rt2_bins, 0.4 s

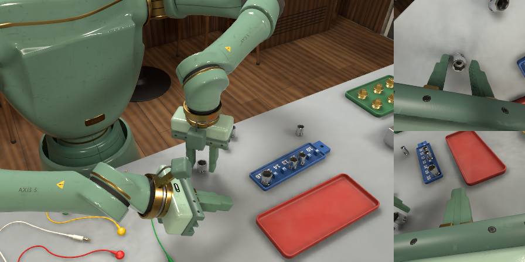R 693 40 59, 26 85 -47, 96 -30 0, 0. L 565 85 26, 0 0 -100, 81 59 1, 34. Camera 1001 -233 575, -62 44 -65, 58 82 0

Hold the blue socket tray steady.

0 128 128 128 128 128 128 255 128 129 128 128 128 127 255
